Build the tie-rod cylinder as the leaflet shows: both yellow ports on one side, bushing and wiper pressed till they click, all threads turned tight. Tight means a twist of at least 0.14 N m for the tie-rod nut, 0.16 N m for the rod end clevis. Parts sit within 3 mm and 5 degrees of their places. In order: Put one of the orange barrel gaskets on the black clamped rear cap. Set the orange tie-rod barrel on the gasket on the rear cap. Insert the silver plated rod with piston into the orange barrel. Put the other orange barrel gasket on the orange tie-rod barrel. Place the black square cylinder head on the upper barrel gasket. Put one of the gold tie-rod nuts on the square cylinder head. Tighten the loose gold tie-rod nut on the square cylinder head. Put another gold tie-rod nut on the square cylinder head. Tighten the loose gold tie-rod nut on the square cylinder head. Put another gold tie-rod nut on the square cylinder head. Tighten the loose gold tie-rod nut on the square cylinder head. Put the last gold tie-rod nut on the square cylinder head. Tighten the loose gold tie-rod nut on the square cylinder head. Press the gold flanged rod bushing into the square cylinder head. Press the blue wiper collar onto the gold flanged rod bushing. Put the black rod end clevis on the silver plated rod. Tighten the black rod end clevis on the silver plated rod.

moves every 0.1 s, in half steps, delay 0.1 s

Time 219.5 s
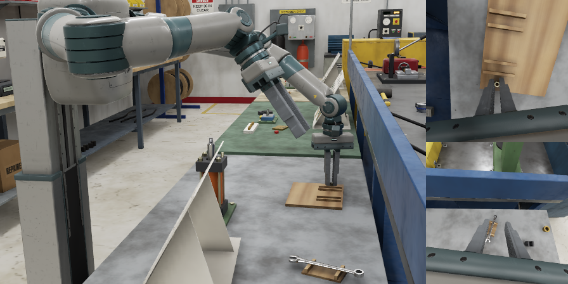C513 R550562519554582480464500407038e452511474 L599639663500600500400500498012e537526702

L449400477500474500500
L426398463500452500500
L413400454499434502500
L403408448500422503500
L397414445500416503500
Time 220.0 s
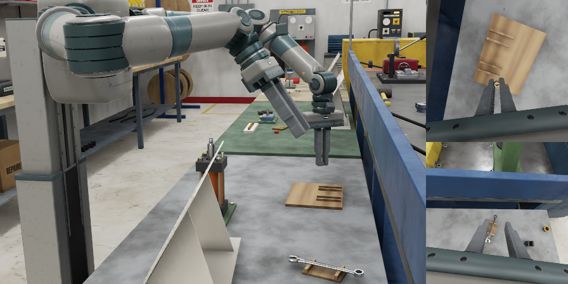C513 R550562519554582480464500407038e452511474 L588618658501600500404501472012e537506711

L391418443500412503500
L386420442500410503500e491410479
L384422442500410503500
L381426439500410503500
L379430438500410503500
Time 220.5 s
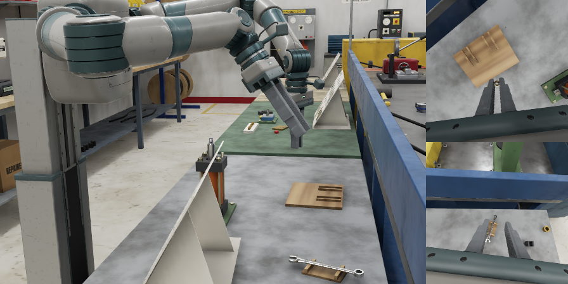C513 R550562519554582480464500407038e452511474 L564600645501600500442500419012e535485710

L378432437500408503500e485420444
L378436437500408503500e481420433
L376440435499408502500e477420425
L375446434499410502500e474426417
L375452434499414502500e471430409
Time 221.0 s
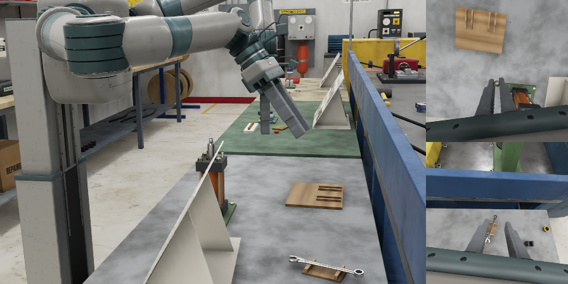C513 R550562519554582480464500407038e453511474 L538585630501600500508500400012e531465697

L382464438500426503500e469442407
L394478445500440503500
L412500456500458503500
L431520467499476502500
L458544482499488502500
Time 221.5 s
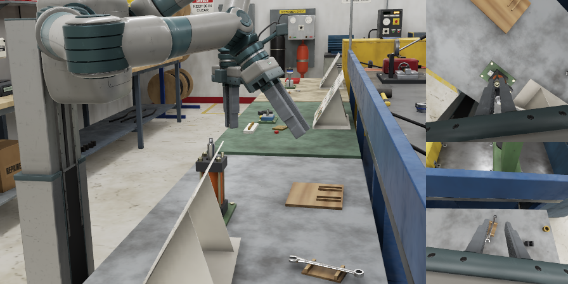C513 R550562519554582480464500407038e453511474 L513578616500600500558500419012e524452677

L478560492
L493562499
L499552502
L499532502
L497514503
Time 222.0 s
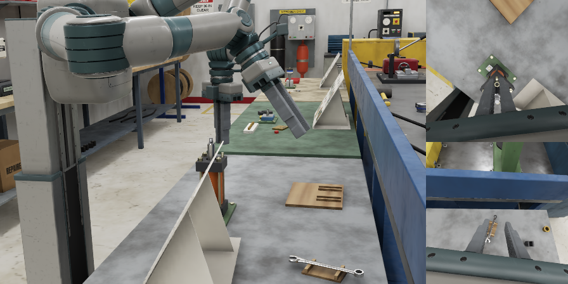C513 R550562519554582480464500407038e453511474 L508590613499600500563500422012e526459667

hold
hold
hold
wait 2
L497508503500492500500
L497518503501486498500
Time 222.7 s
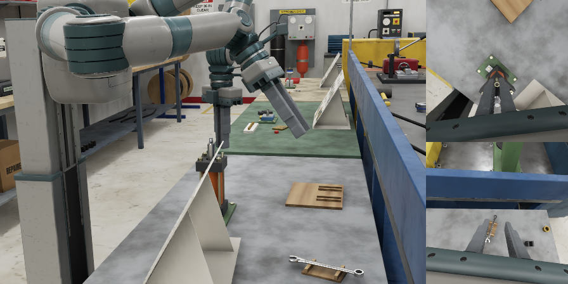C513 R550562519554582480464500407038e453511474 L508592614499600500562500422012e526460666

L497522503501486498500
L499518502e511524496
L500516503e518532510
L499514504e520532517
hold
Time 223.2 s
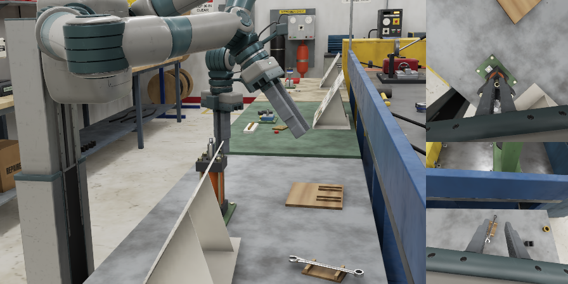C513 R550562519554582480464500407038e453511474 L508596614500600501568500427012e528464664

hold
L499502502
hold
hold
L499502502500500500510
L499502502500500500507
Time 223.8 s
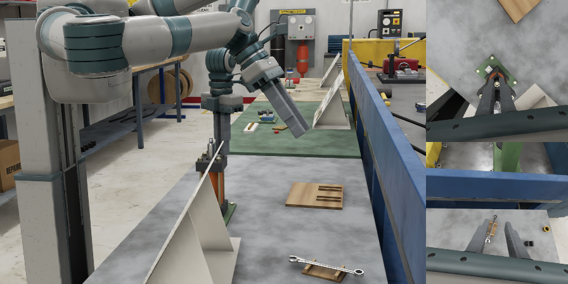C513 R550562519554582480464500407038e453511474 L508597614500600500568500427012e529466666

hold
hold
hold
L496498502e509516511
L496498502498494499500e514526520
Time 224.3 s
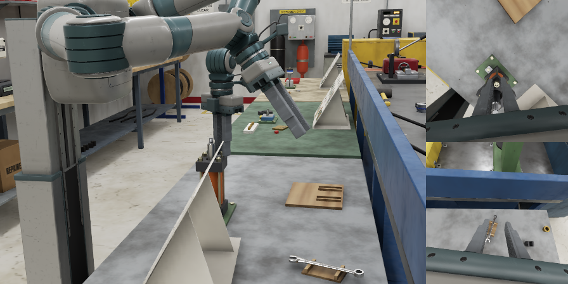C513 R550562519554582480464500407038e453511474 L508598614500600500568500427019e529466665

L496498502498484499500e519536527
L499498502500480500500e519534527
L497498503500486500500
hold
L497500503
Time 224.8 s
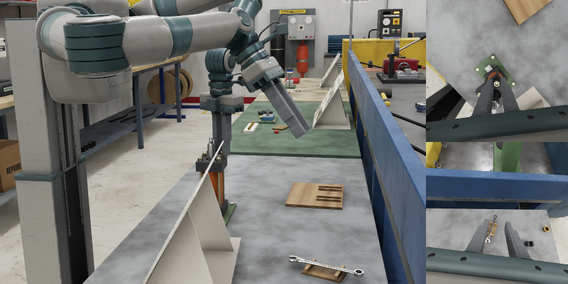C513 R550562519554582480464500407038e453511474 L508597613500600500574500433019e532472670

L499500502500500500481
hold
hold
hold
L500498503500524500500
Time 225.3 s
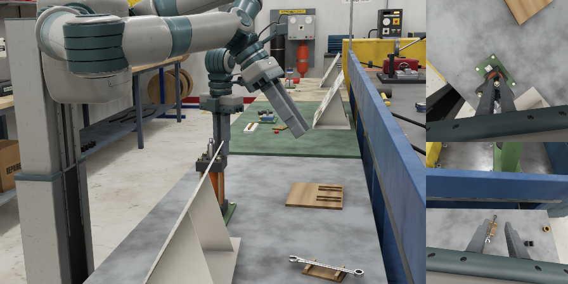C513 R550562519554582480464500407038e453511474 L508598613500600500575500433012e532472670

L500498503500568500500
L499498502500608500500e502502501
L499498502500628500500
L499498502500634500500e500498500
L499498502500634500500
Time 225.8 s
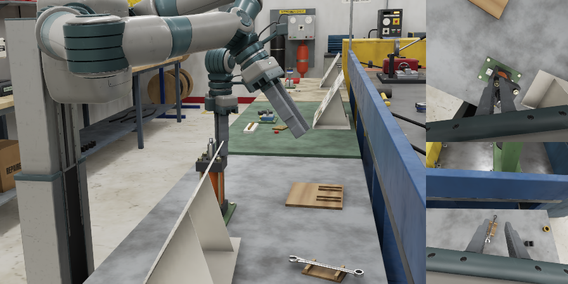C513 R550562519554582480464500407038e453511474 L508598613500600500529500404012e532472670

L499498502500634500500e500500500
L499498502500634500500
L500498500500636500500e502500501
L500498500500636500500
L500498500500636500500e502500501
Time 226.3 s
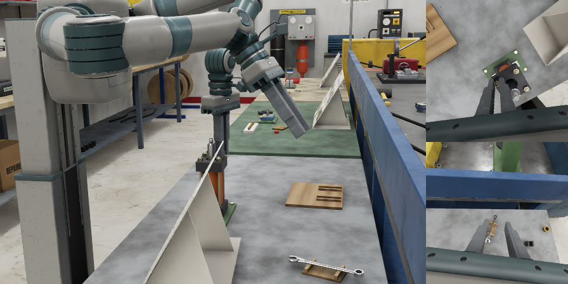C513 R550562519554582480464500407038e453511474 L508598614500600500432500427012e532472671

L500498500499634502500e500500500
L498498499499634502500
L498498499498634499500e500502500
L497498500498634499500
L497498500500636500500e502502501
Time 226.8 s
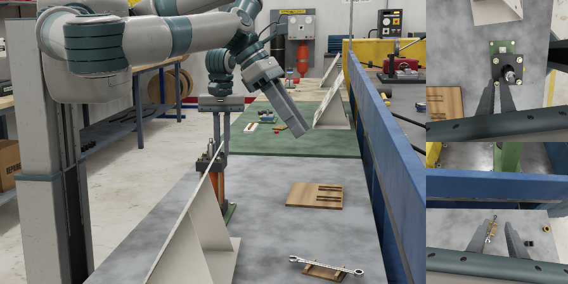C513 R550562519554582480464500407038e453511474 L508598614500600500402500522012e532472670

L497498500499636502500e500502500
L497498500499636502500
L497498500500634500500e502500501
L497498500500634500500
L497498500500634500500e501504498
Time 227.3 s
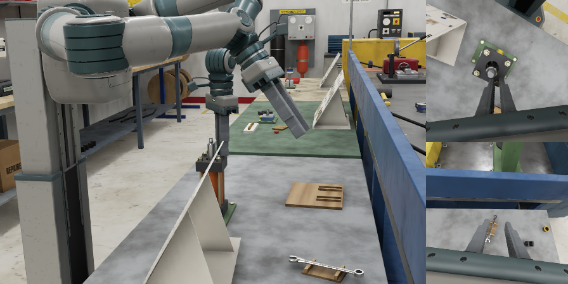C513 R550562519554582480464500407038e453511474 L508598614500600500470500596012e532472670

L496498502500634500500
L496498502500634500500e500500500
L496498502500636500500
L496498502500636500500e500500500
L496498502500634500500
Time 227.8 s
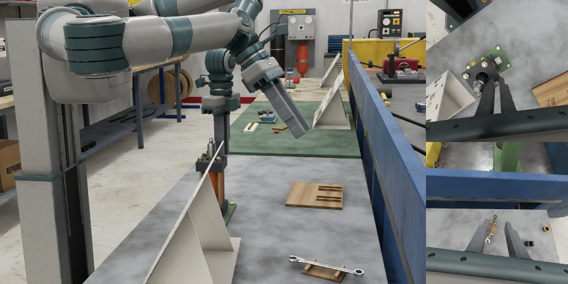C513 R550562519554582480464500407038e453511474 L508598613500600500568500574012e532472670

L497498503500634500500e500502497
L497498503500634500500
L497498503500610500500
L497498503500566500500
hold
